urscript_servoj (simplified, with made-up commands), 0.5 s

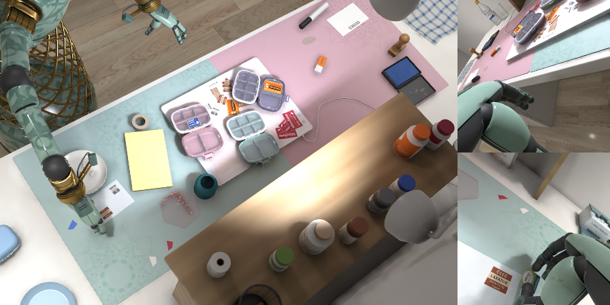R joints 148 57 -24 49 -14 -36 -3, 381 -596 19, 14 11 -98, 64 -77 1, 10, tips 14 23 90, 14 55 92, 5 36 60. L joints 130 3 58 98 89 58 -85, 427 -20 24, 0 0 -100, -100 0 0, 81, tips 13 10 103, 18 -89 104, 3 -89 105. Torso joints 448. Camera 534 -1010 1363, 9 44 -89, 97 15 17
right: servoj([2.5783, 0.9964, -0.4188, 0.8539, -0.2431, -0.6267, -0.0487])
right: rq_move(222)
right: set_thumb([0.014, 0.023, 0.090])
right: set_index([0.014, 0.055, 0.092])
right: set_middle([0.005, 0.036, 0.060])
left: servoj([2.2748, 0.0464, 1.0164, 1.7082, 1.5513, 1.0154, -1.4886])
left: rq_move(0)
left: set_thumb([0.013, 0.010, 0.103])
left: set_index([0.018, -0.089, 0.104])
left: set_middle([0.003, -0.089, 0.105])
set_torso([0.448])

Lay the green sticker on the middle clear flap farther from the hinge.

right: servoj([2.6911, 0.6490, -0.5206, 1.2795, -0.2977, -0.4647, 0.3154])
right: rq_move(224)
right: set_thumb([0.014, 0.022, 0.090])
right: set_index([0.015, 0.054, 0.091])
right: set_middle([0.005, 0.036, 0.061])
left: servoj([2.2764, 0.0464, 1.0184, 1.7059, 1.5553, 1.0177, -1.4929])
set_torso([0.447])
